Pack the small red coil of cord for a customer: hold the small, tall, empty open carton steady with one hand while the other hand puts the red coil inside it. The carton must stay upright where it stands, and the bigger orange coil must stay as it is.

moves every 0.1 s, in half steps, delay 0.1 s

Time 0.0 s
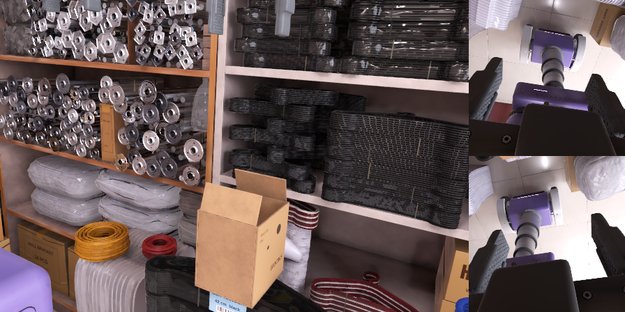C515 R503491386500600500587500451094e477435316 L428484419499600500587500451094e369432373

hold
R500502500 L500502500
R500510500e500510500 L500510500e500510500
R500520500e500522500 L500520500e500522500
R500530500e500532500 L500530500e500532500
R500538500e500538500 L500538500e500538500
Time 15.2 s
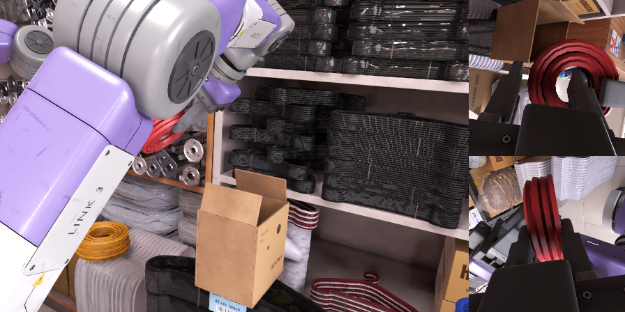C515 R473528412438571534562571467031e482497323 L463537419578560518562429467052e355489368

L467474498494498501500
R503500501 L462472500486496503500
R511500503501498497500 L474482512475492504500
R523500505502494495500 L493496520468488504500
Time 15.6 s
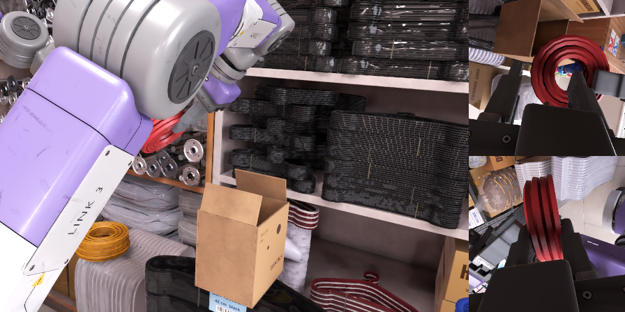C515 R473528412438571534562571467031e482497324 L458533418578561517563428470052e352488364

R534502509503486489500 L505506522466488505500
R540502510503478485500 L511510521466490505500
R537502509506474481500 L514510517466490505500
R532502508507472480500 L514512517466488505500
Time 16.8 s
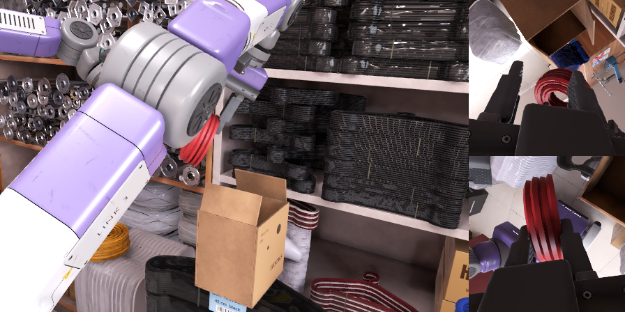C515 R489529411457589515590541516031e483507342 L464538428569571483569442543052e368497388

R514502492506474481500 L519516506466488505500
R518502495506472481500 L520516503468488504500
R518502499506472478500 L521516500468488504500
R519502501506472478500 L521518500466488505500
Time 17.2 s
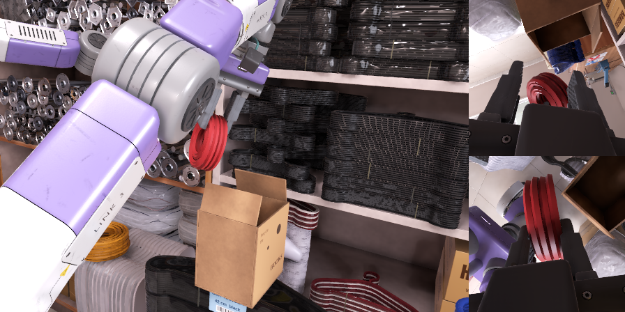C515 R492530410469594511590525536031e481506342 L468541430568568472567459562052e374503394

R520502503506472478500 L520516498466488505500
R522504506507472480500 L520516498466488505500
R523504508506474481500 L520516496466488505500
R524502510506474478500 L519516494466488505500
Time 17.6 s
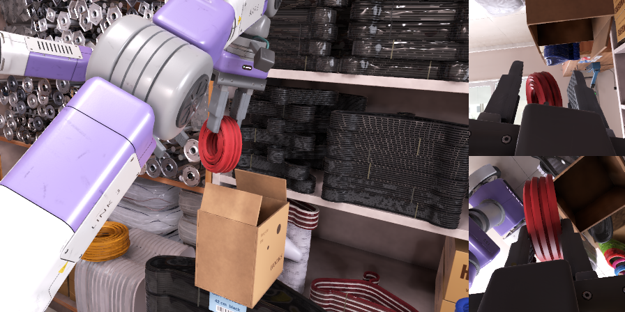C515 R496530410482598510582509556031e480505342 L473545429568562461562480576052e379508399

R524504514506472478500 L519516492465488503500
R525504516507472480500 L519516492465488503500
R526504518507472480500 L519516492468490504500
R525504521506472478500 L519516489468490504500
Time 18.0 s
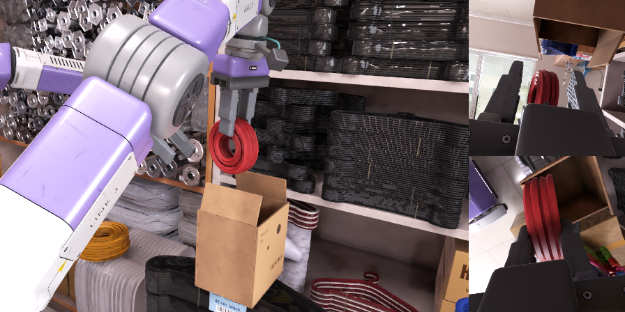C515 R501531413494599512571496570031e479505343 L476548428570554453556500583052e382513403

R525506525506474481500 L517514489468488504500
R523508530507478483500 L515512490471490505500
R517506523504484486500 L512510493477492504500
R508504511502488492500 L508506493486494503500
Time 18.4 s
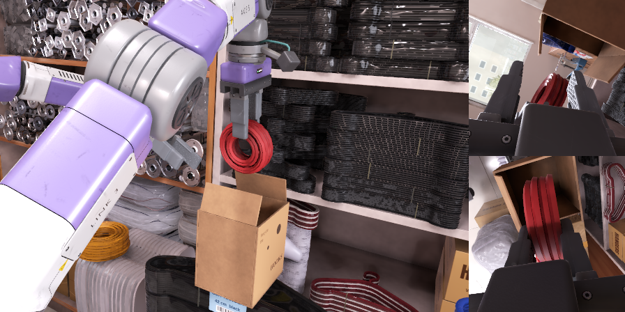C515 R507533419507598518552481583031e478506345 L481552425573543446547525584052e384516405

R504500503503494496500 L501502497494498501500
hold
L500500500
hold
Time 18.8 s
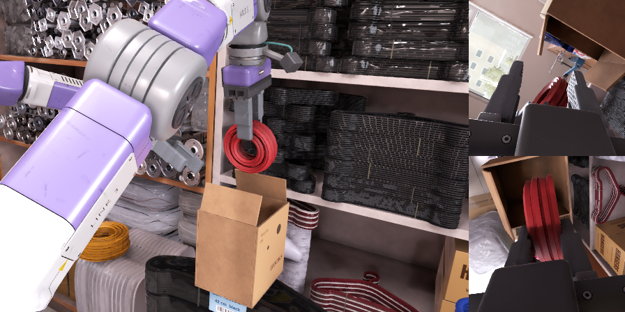C515 R509533420510598519546478586031e478506344 L481553425573540445545531584052e384517406

L501500497500500500477
L502506495
L504516486
L511528474502502499500
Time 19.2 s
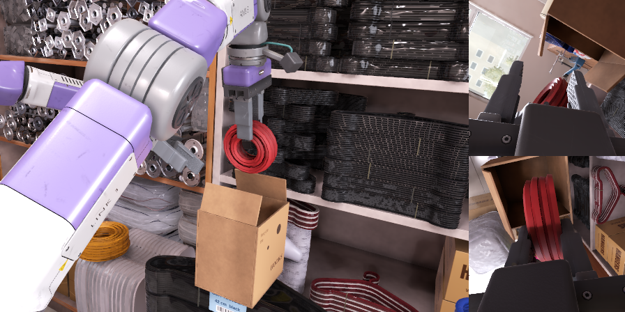C515 R509533420510598519546478586031e478506344 L482553424573540445545531583052e384517406

L518534463
R500500500 L528532464500502500500
L533526468
L532520476
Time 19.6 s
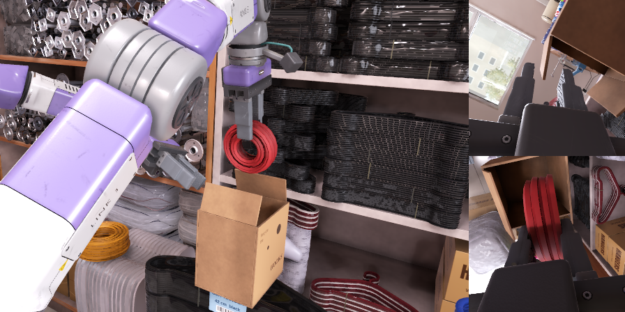C515 R509533420510598519546478586031e478506344 L485559418573540445546531583029e385517406

L526514481
L516508487
L508504493
hold
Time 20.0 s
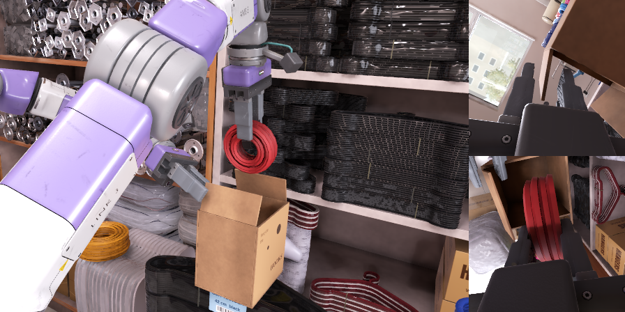C515 R509533420510598519546478586031e478506344 L491563413573540444547531583029e388518405

hold
L500500500500500500477
hold
hold
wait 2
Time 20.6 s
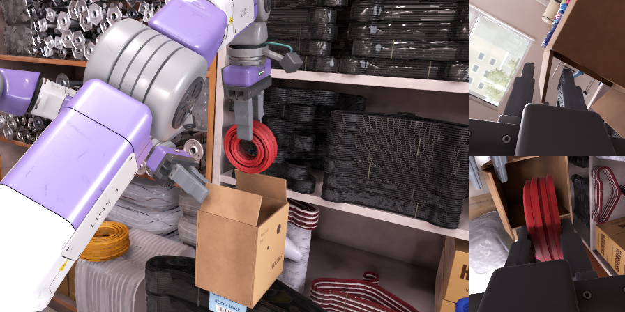C515 R509533420510598519546478586031e478506344 L492563412573540444547531583025e389518405

hold
hold
hold
R500508500
R500518500498500501500
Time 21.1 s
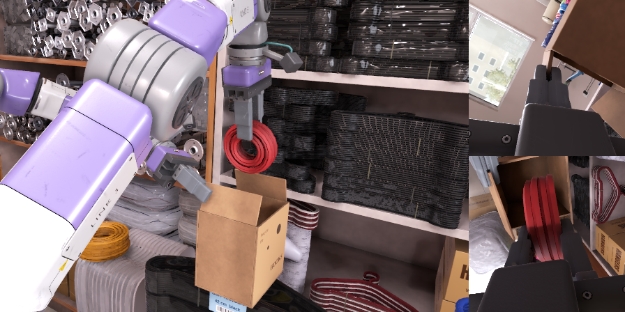C515 R509533420510598519546478586031e478506344 L492563412573540444547531583004e389518405

R500534500496502502500
R499550503496502505500
R499556503496502505500
R501558502494502506500
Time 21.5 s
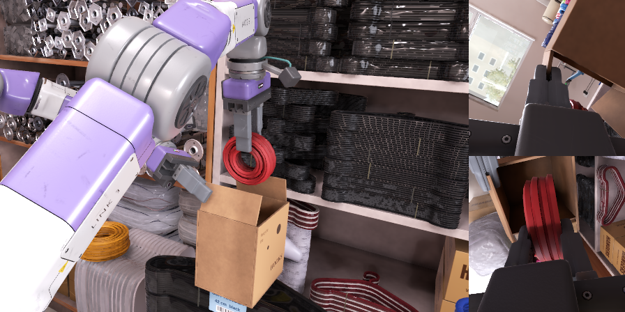C515 R509539420509598517547480586031e480506343 L492563412573540444547531583004e389518406

R501560502493500504500
R501562502493500504500
R501560502493500504500
R501560502493500504500
